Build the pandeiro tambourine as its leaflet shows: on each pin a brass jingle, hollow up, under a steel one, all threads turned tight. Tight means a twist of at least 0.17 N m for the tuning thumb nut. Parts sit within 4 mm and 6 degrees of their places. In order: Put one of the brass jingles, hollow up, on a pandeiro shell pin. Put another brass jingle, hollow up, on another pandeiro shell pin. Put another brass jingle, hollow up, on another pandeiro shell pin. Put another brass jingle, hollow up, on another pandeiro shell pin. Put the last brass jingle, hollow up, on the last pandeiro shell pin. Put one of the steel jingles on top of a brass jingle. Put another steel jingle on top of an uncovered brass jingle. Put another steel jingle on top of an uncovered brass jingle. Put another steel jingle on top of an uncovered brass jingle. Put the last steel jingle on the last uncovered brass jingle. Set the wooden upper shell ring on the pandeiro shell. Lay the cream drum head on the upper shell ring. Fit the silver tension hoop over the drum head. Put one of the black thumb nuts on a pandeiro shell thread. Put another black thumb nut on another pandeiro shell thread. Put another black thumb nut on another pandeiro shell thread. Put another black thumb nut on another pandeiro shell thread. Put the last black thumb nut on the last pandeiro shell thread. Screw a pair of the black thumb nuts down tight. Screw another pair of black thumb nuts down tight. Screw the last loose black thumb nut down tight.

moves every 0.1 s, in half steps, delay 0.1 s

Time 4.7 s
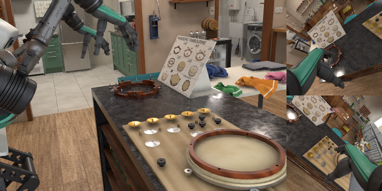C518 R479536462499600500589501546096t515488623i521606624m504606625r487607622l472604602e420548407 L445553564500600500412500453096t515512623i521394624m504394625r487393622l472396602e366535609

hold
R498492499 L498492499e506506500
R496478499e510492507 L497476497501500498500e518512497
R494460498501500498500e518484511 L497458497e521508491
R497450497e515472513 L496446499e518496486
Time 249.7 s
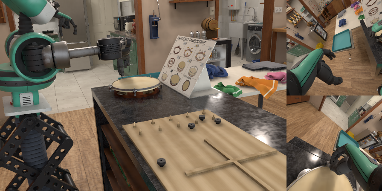C518 R464598650500600500477500597017t515531624i523563625m506563625r490543556l478542551e464545544 L385537683503600501429502430075t515498624i524408625m507408625r490460566l479461560e306548677

R501510499
R501510499m500493497
R500512500
R500510500
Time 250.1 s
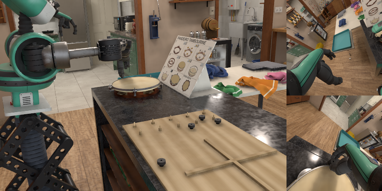C518 R464601650500600500476500597017t515531624i523563625m506563625r490543556l478542551e464546544 L385537682503600501429502430075t515498624i524408625m507408625r490460566l479461560e306548677

R500506500
hold
R500500500
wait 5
R501500501500506500500
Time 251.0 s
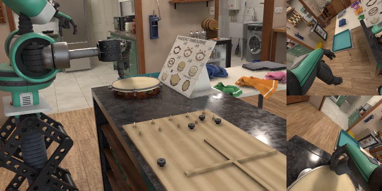C518 R464601650500600500477500597017t515531624i523563625m506563625r490543556l478542551e464547544 L385537682503600501429502430075t515498624i524408625m507408625r490460566l479461560e306548677

R501500501500534500500
R500500500500562500500
R500500500500576500500
R500500500500582500500e496478504
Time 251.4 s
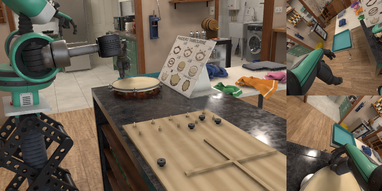C518 R464601650500600500507500600017t514531624i523563625m506563625r490543556l478542551e465542542 L385537682503600501429502430075t515498624i524408625m507408625r490460566l479461560e306548677

R500500500500586500500e493504518
R500500500501594501500
R500500500500604500500
R497500500499610501500e457492579
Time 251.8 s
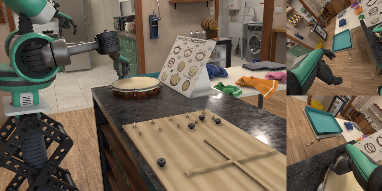C518 R464601650500600500567500574017t514531624i523563625m506563625r490543556l478542551e463540546 L385537682502600501429502430075t515498624i524408625m507408625r490460566l479461560e306548677

R497500500500612500500e452522582
R497502500500584500500
R499502499499538501500e479524533
hold
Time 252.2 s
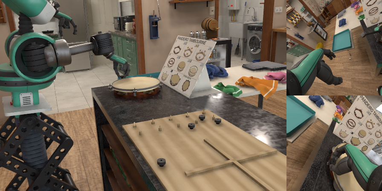C518 R464601651501600500599499516017t514531624i523563625m506563625r490543556l478542551e454542561 L385537683502600500429502430075t515498624i524408625m507408625r490460566l479461560e306548677

hold
R497500497500500500500t502511497i499496499m500494498
Rt501505499i500498500m500497499
Rt499500500i500499500m499500500e501508499
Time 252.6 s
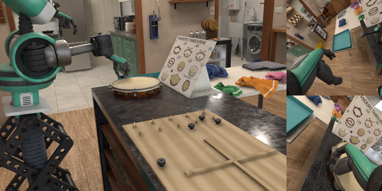C518 R464601650500600500599500514018t514531624i523563625m507564625r490543556l478542551e454544562 L385537683503600501429502430075t515498624i524408625m507408625r490460566l479461560e306548677

Rt500499500i500501500m500501500
R501502499t500498500i500502500m500501500
Rt500498500i500502500m500502500
R500500500t500497500i500503500m500503500
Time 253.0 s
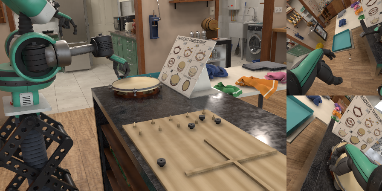C518 R464601650500600500599500515022t514529625i524565625m506565625r490543556l478542551e454545562 L385537683503600501429502430075t515498624i524408625m507408625r490460566l479461560e306548677

Rt500492500i500507500m500507500r500500503l500500502
Rr500498506l501498505
Rt501495500r500499504l501497506
Rr500498505l500499503
